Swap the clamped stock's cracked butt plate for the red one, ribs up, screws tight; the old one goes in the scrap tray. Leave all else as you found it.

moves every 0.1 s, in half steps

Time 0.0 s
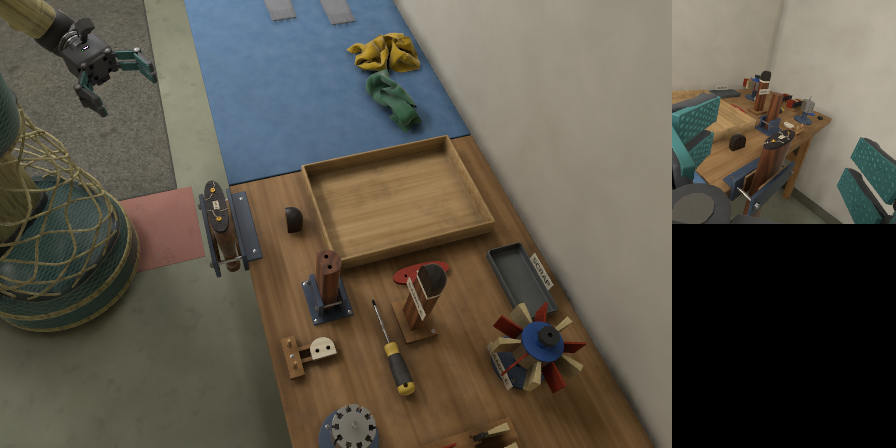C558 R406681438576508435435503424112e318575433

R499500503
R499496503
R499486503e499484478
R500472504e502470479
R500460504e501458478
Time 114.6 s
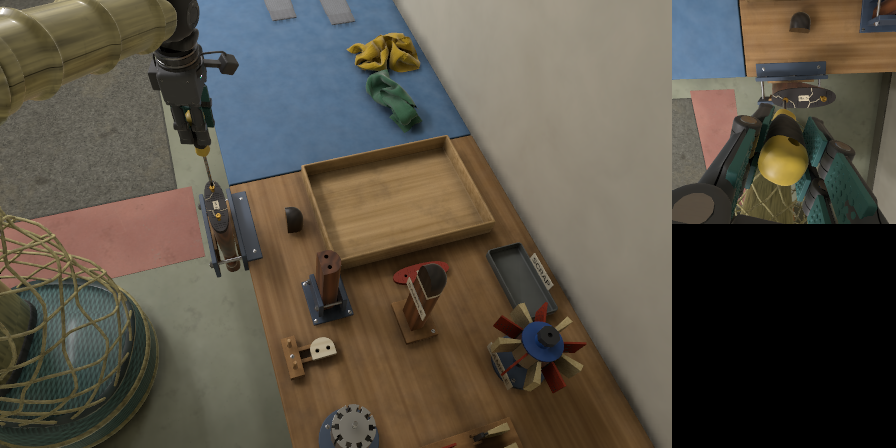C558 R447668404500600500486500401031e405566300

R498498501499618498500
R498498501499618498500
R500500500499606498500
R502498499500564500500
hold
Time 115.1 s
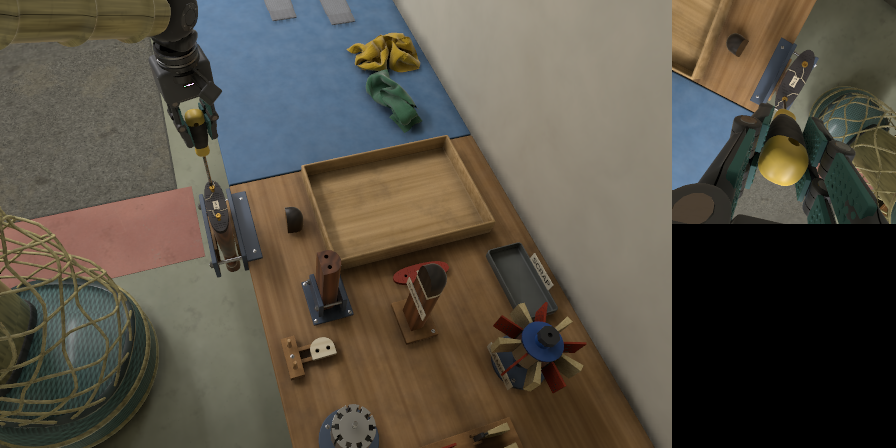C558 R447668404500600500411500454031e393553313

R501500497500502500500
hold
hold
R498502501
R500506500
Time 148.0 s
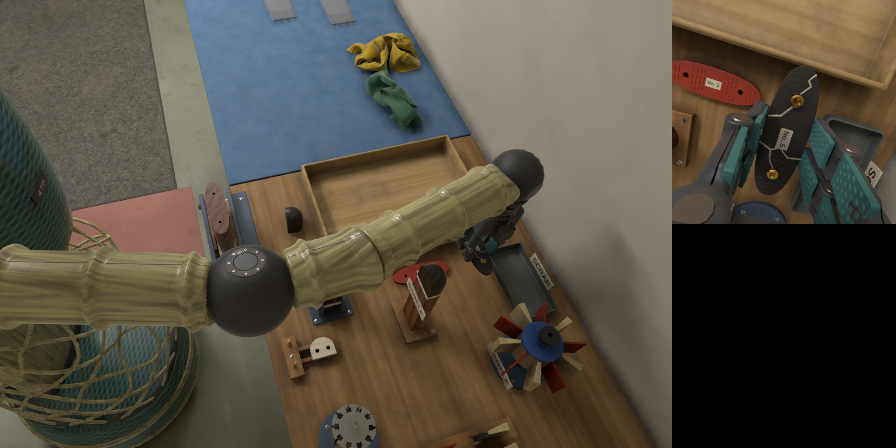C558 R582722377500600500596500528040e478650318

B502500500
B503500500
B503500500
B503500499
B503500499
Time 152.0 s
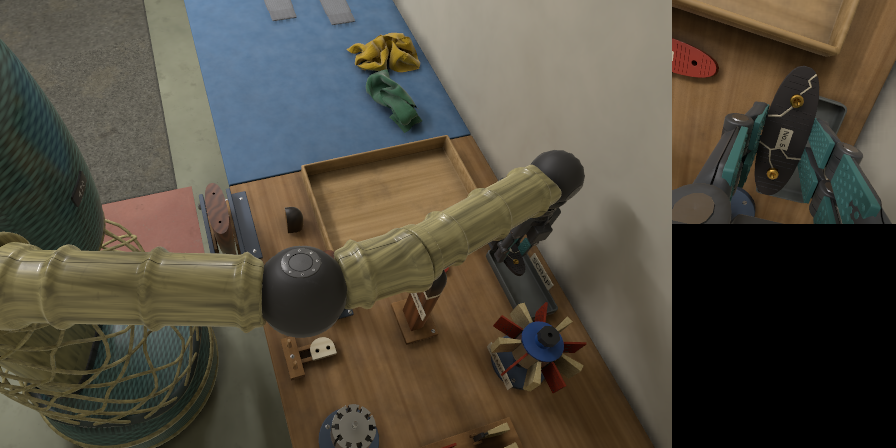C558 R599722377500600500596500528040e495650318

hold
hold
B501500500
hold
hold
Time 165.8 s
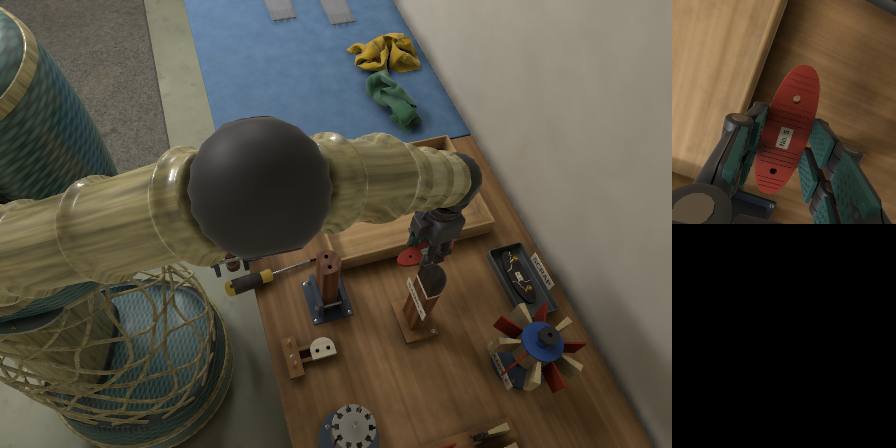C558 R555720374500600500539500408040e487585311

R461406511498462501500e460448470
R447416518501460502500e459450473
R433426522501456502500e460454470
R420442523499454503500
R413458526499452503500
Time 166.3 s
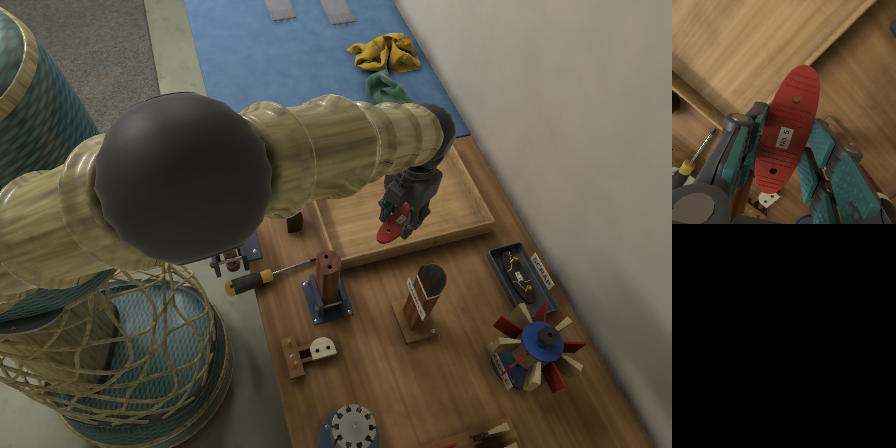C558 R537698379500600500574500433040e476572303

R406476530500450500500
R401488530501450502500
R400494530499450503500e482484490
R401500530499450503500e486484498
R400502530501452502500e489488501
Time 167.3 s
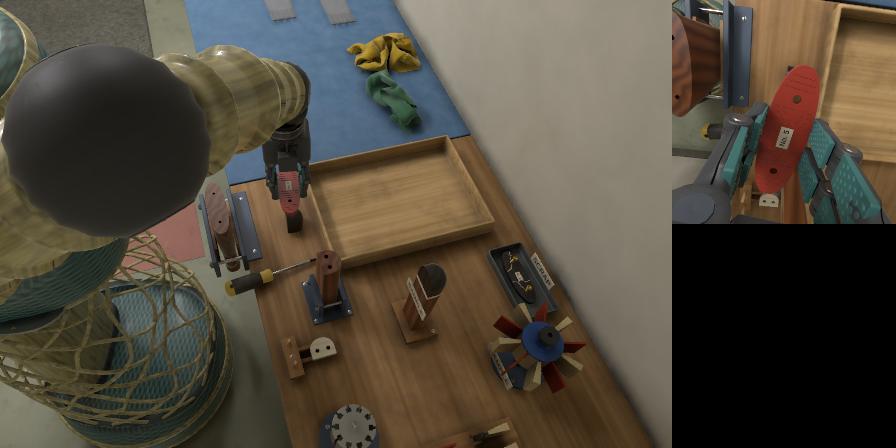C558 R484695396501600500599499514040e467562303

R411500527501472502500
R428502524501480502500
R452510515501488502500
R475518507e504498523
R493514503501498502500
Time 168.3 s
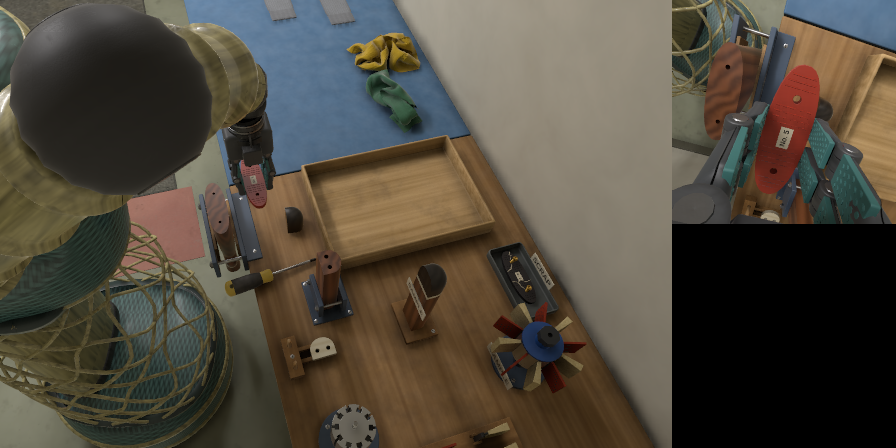C558 R469697400500600500596500528040e467560309

R450512488499500498500
R433520482
R425530479
R434544482e488486552
R454554486e496494563
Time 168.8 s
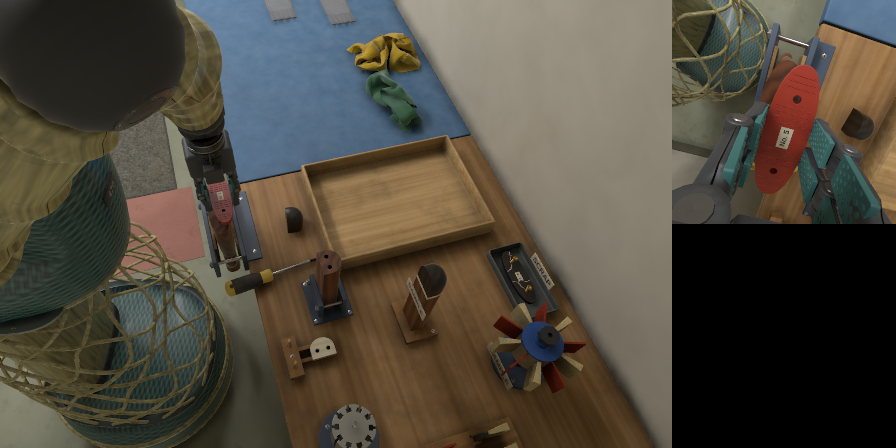C558 R451706395501600500596499528040e462555318

R475542494e503502549
R493524499e506506528
R500512500e504504514
R502508499e502502510
R500504500e500502504
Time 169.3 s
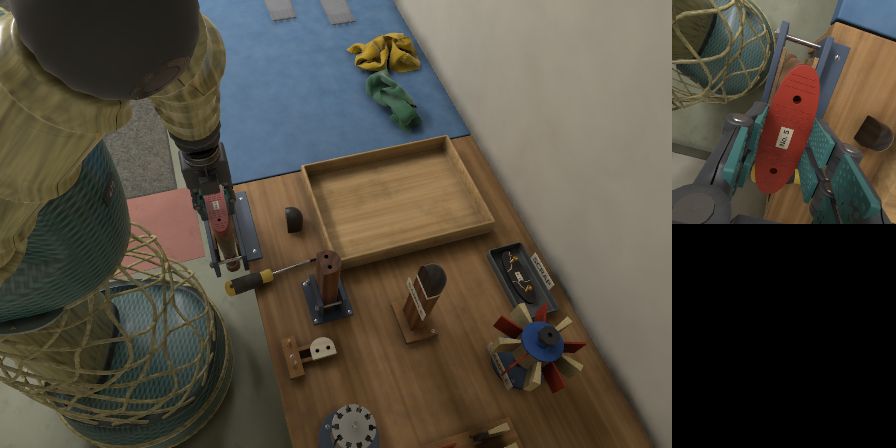C558 R449712394500600500596500528040e463556326

Re499500503
hold
hold
R500502500500498500511
R502500499
R503488501
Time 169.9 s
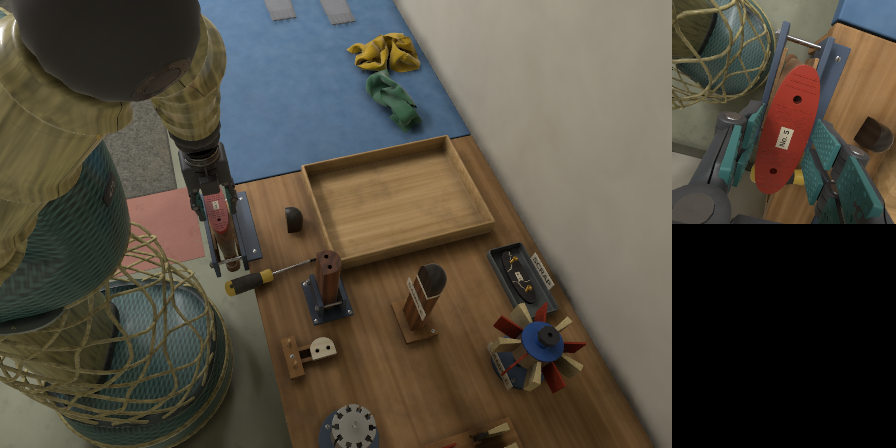C558 R449712394500600500596500529052e463556326

R501472502
R498458501
R498452501
R500458500
R500470500
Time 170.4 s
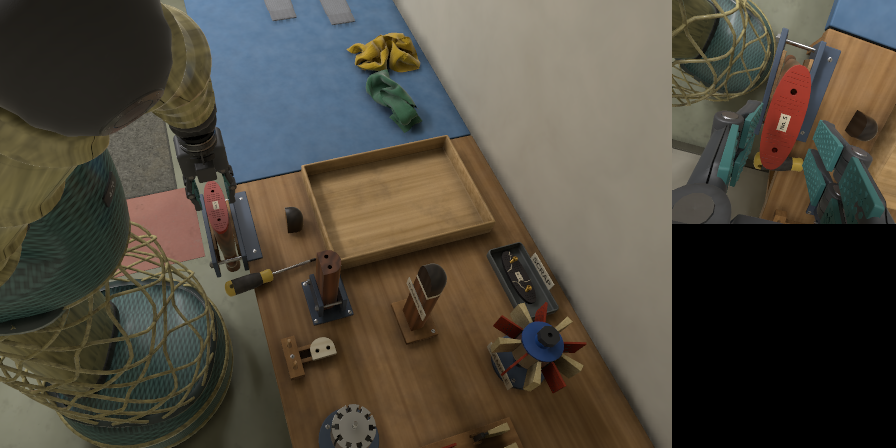C558 R449702394500600500596500529051e460554315

R500486500
hold
hold
R526500499499500498473e498498496
R555500495501500493500
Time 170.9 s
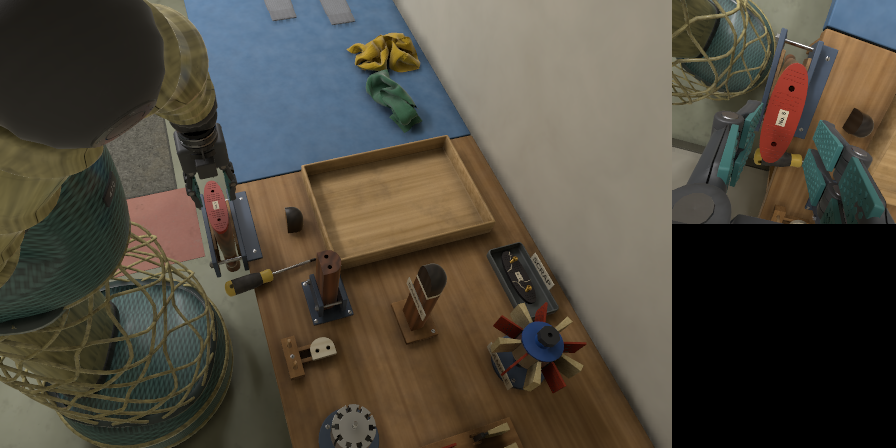C558 R450700394500600500596500529051e460554313

R581500489505500487500
R602498487509500481500
R611498487511500475500
R611498487511500471500e475478507
R611498487510500469500
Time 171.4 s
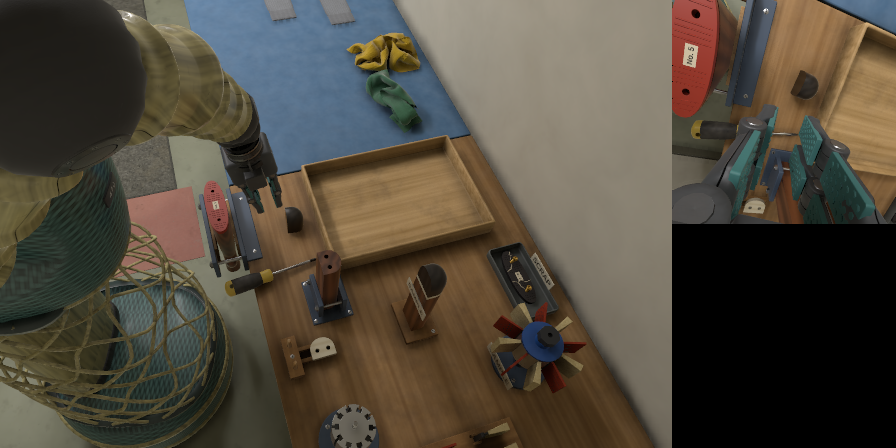C558 R478700391519598508594480528024e457553308

R611498487510500469500
R612496486512500468500
R612498486511500471500
R611498489510500473500
R611498489509500476500
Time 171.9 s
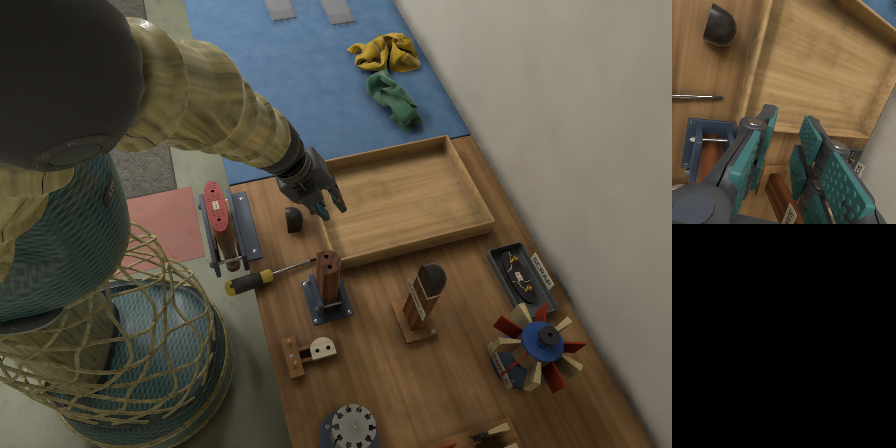C558 R509700387543589517585454525024e459554307

R612498486509500481500
R611498487506500484500
R609498488
R609498488
R609500488500500500500
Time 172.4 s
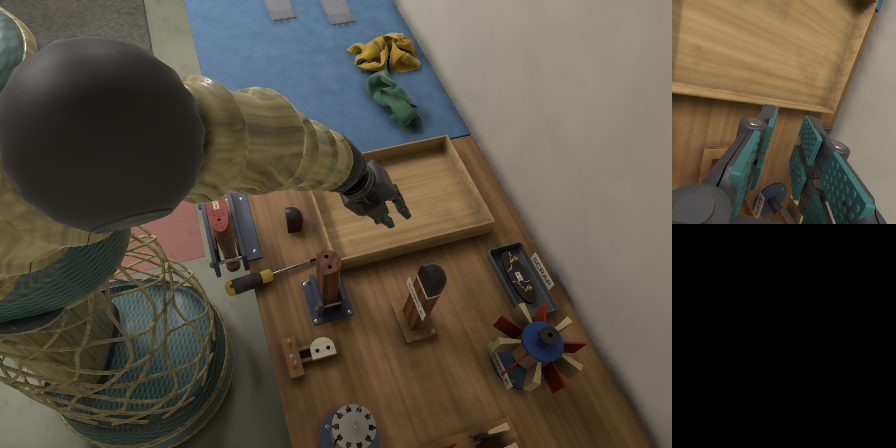C558 R536699384552583520580444523024e466561304

R608500486498500505500e514504551
R595498487497500508500e526524514
R583496493495500509500e544558451
R578498488494502511500e555578429
R592500484493502519500e560590439
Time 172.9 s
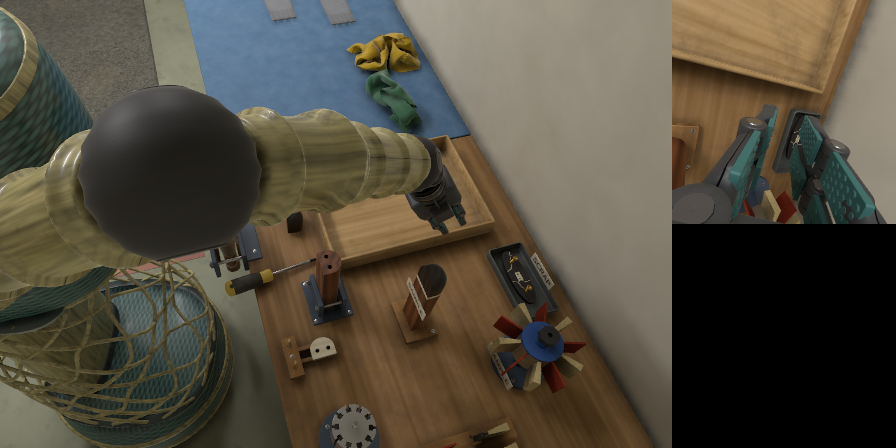C558 R562699380546587517583451525024e476573301

R602500488490500522500e565598464
R606502491490498527500e564602491
R606504487490500527500
R603514486488500527500
R595528487487500526500
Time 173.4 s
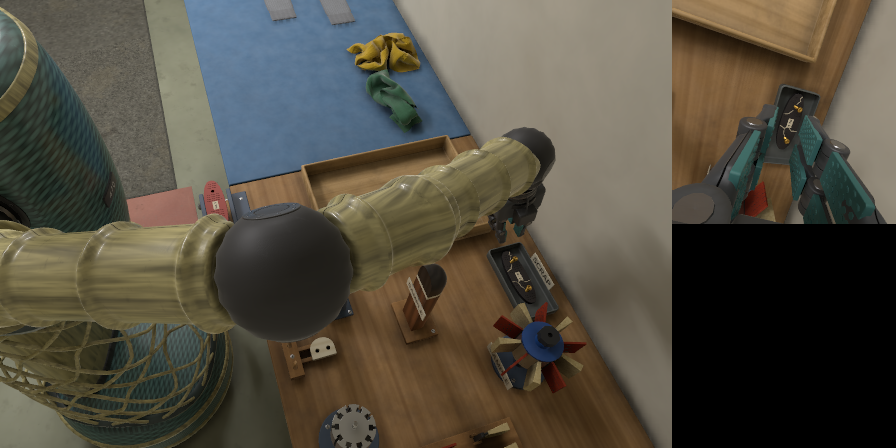C558 R593701375521598508593478528024e494601301

R580554492489500525500
R566576494490500522500
R542586496492500517500
R521582497493500510500
R506562499495500502500
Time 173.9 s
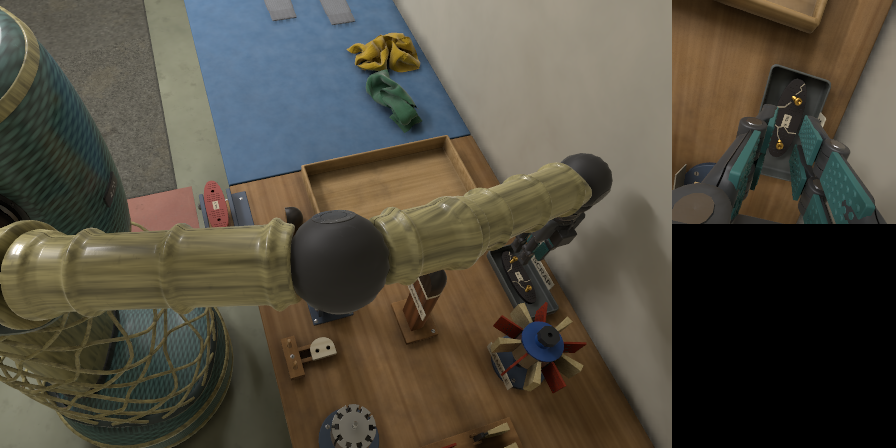C558 R607720373500600501596500529024e505629318

R500542500
R500520500
R500508500500500500500
hold
hold
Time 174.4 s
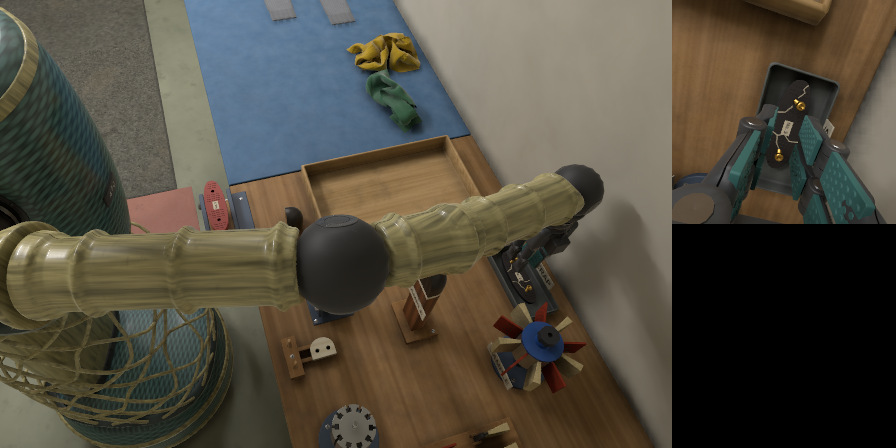C558 R608726373500600500596500529024e506633319

hold
hold
R505510502
R509522505
R512534508
R514538507
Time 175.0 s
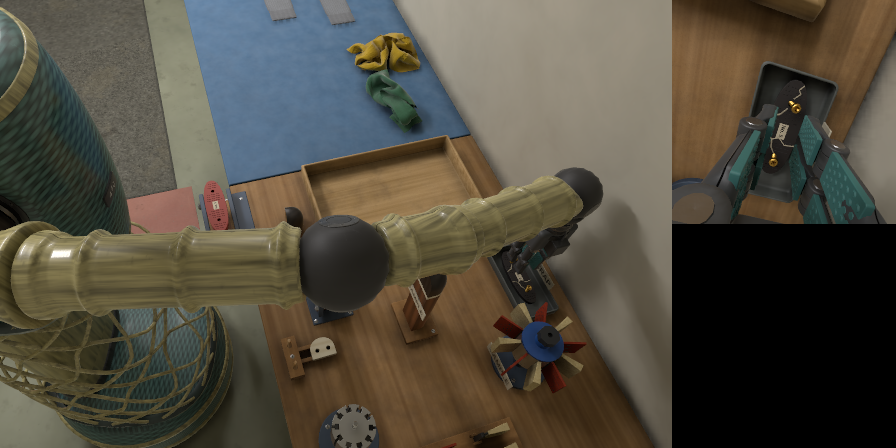C558 R609730374500600500596500529024e507638322

R511536504
R503528503
R498520501499500498500
R500512500
R500506500
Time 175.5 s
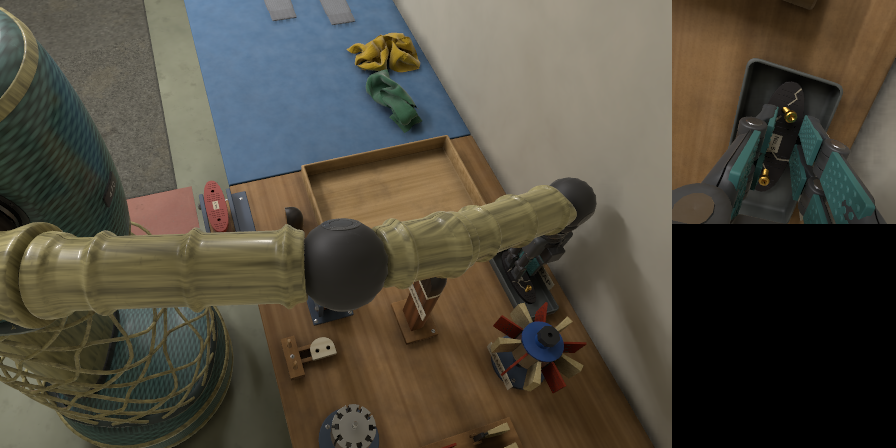C558 R611738374500600499596500529024e507643325

hold
R498500501500500500483
hold
R500498500
hold
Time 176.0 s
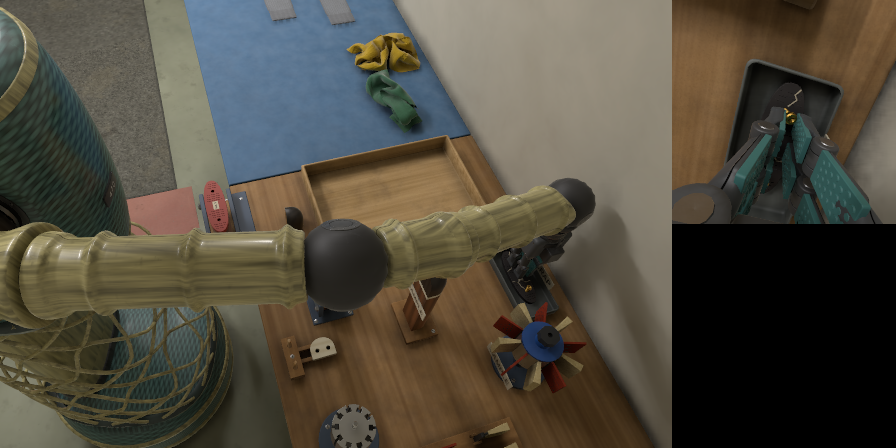C558 R611738375500600499596500529010e507644325

hold
R498500501500500500497
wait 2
R500492500
R498482501
R484462503
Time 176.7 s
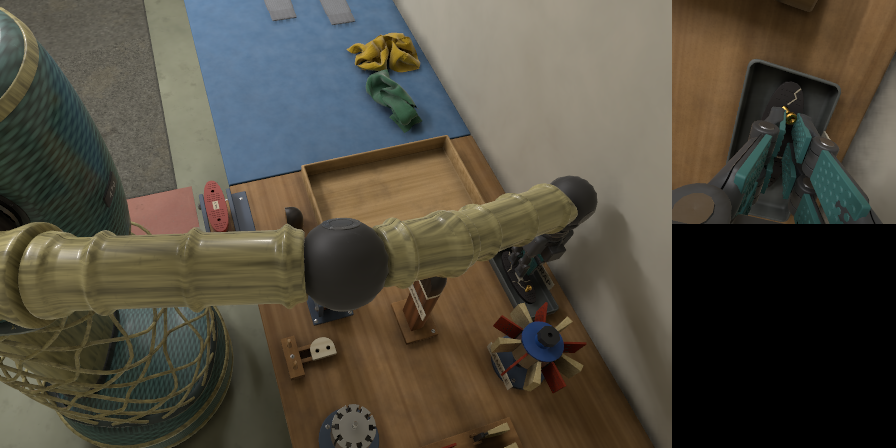C558 R610735375500600499596500529010e507642324

R463448506
R433448508
R408462511
R398472513e475414445
R397474514e474418457
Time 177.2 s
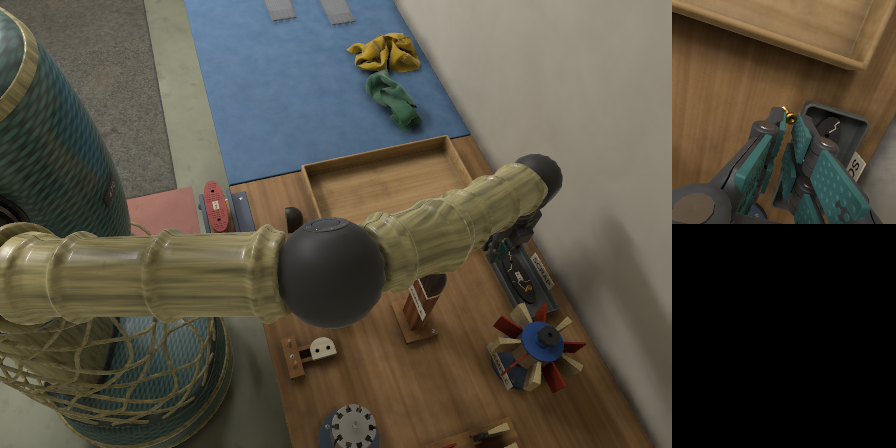C558 R592725377501600499596499529010e503621311

R395474515e472426462
R395476515e472434467
R397478514e472440473
R398478513e472442478
R396478517e472444482
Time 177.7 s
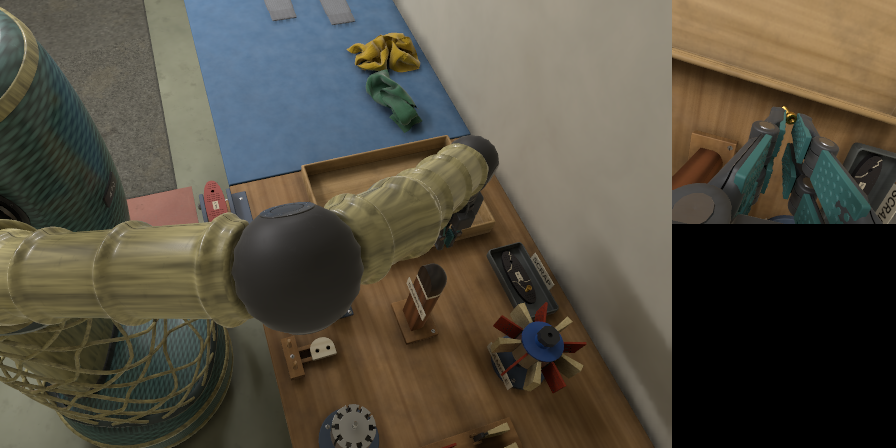C558 R561718382501600500596499529010e495602302

R396478517e471446485
R397480514e471448489
R397480514
R397480514
R396480517
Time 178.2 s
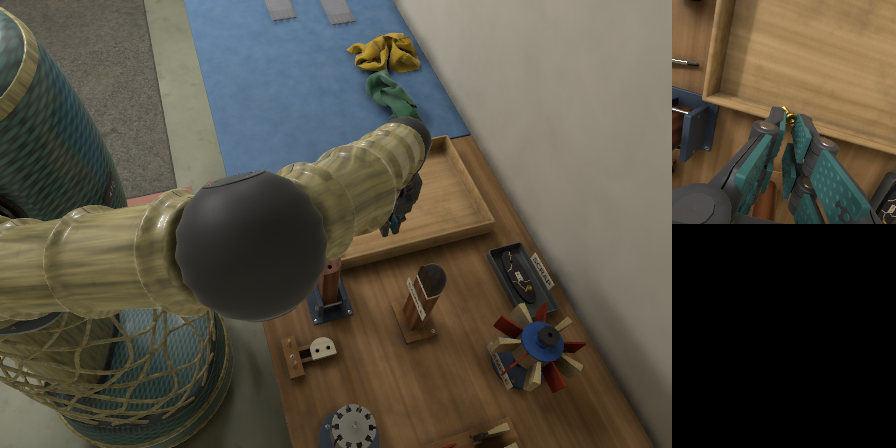C558 R533713386501600500596499529010e486587299

R396482517e469452505
R397482516e469452510
R396480517e469454510
R395480515e468456512
R397482514e469458514
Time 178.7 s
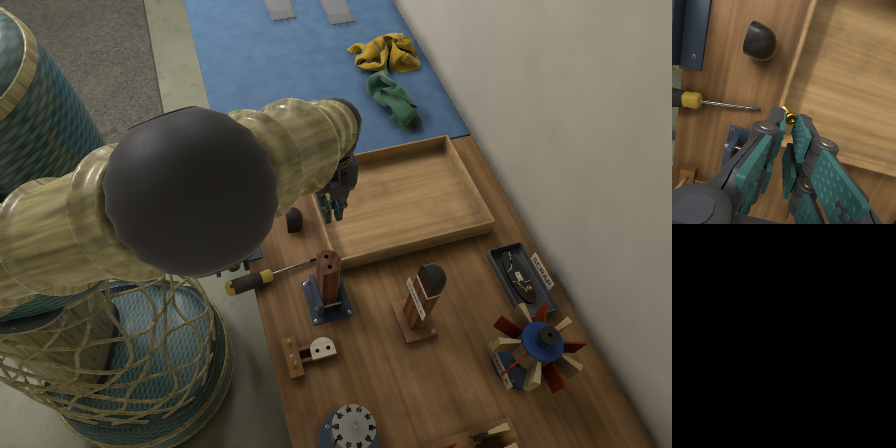C558 R504707390501600500596499529010e477574302

R397482516499502503500e470460516
R397482516e468460521
R396482517e467460524
R396482517e467460524
R397482516e467462528
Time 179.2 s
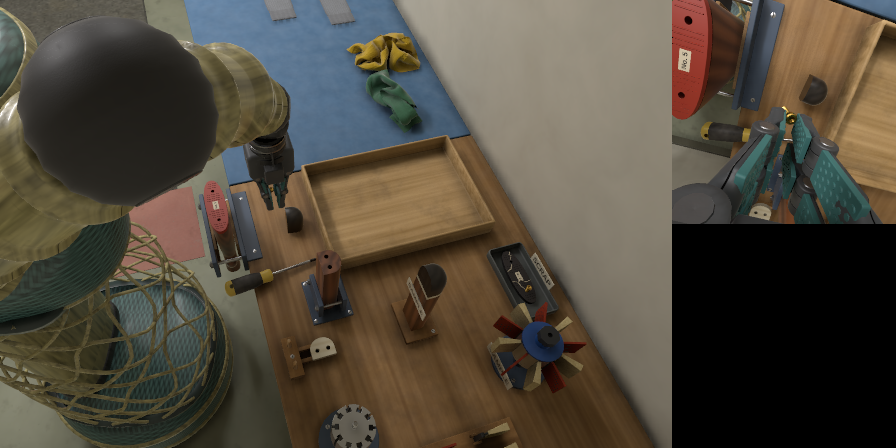C558 R479703394501600499596500528010e468562308

R397482516e464462532
R398484518e464464532
R406486515e467468533
R420490512
R443498511
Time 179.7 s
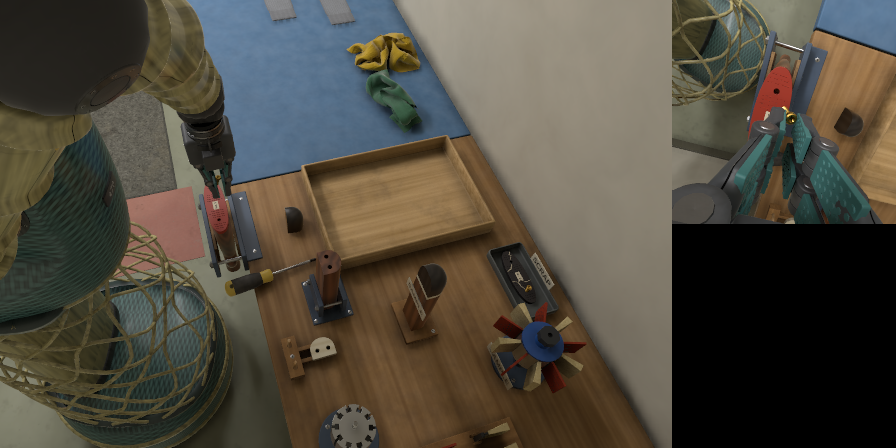C558 R453699397501600499596499528010e457552318

R466506507
R485504505
hold
hold
hold
